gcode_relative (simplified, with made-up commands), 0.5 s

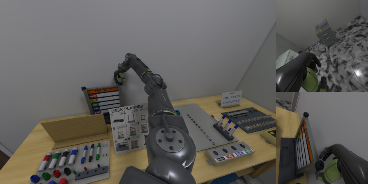R 480 -683 328, -1 0 -100, 100 -7 -1, 38, tips 15 20 124, 24 73 126, 6 74 125, -10 40 66, -21 39 60. L 521 565 351, -2 -3 -100, -66 -75 4, 19, tips 17 -23 106, 17 -71 108, 6 -44 74, -10 -40 66, -21 -39 60. Base. Head -66 31. Camera 59 -83 680, 34 -78 -52, -92 -40 0

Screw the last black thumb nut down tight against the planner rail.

T1 G91 G1 X0.0 Y0.0 Z-1.2 A0.0 B0.0 C0.0 S28.5
T1 M100 (thumb) -0.1 5.5 -0.1
T1 M100 (index) 0.0 -6.1 0.0
T1 M100 (middle) 0.0 -5.9 0.0
T2 G91 G1 X0.0 Y0.0 Z0.0 A0.0 B0.0 C0.0 S19.5
